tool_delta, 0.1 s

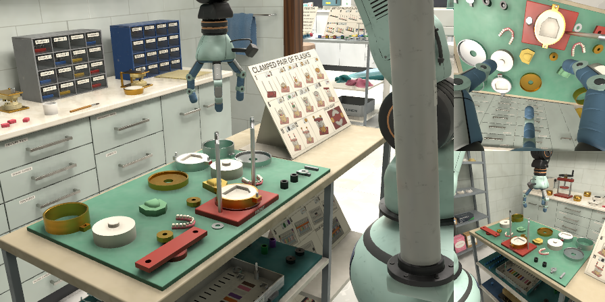R -32 256 1124, -1 100 0, -83 -1 -55, 109, tips 0 -62 147, 54 31 146, -54 31 146. Base. Camera 499, -1 32 95, 100 4 0

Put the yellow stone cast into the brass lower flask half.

R482497526500500458501t500500499i501500500m499500500 B500500500
